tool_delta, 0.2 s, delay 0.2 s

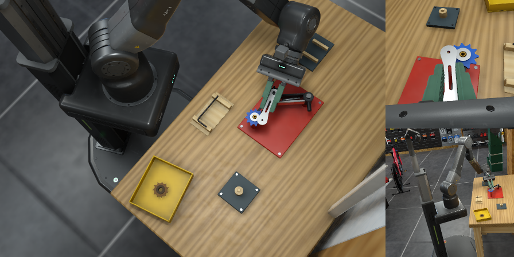R 100 1018 430, -35 56 -75, -91 0 42, 15. Camera 1109, -9 94 34, 100 9 0

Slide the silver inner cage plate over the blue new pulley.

R499509499477499515494
